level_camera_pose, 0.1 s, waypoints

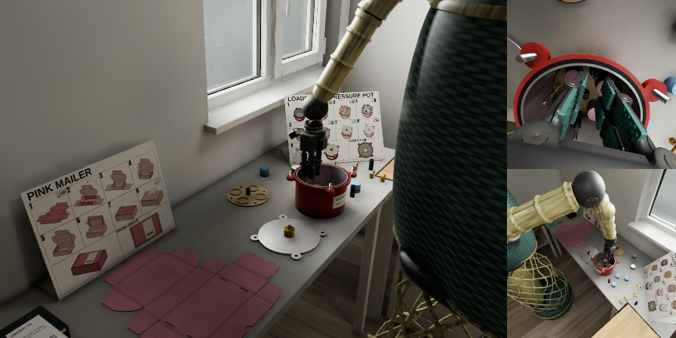R 199 683 1394, -1 100 0, 62 0 78, 23. Base. Camera 810, 0 44 90, 100 0 0
R550671599499600500562500578023 B500500500

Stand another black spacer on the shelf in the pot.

R552660601499600500562501579044
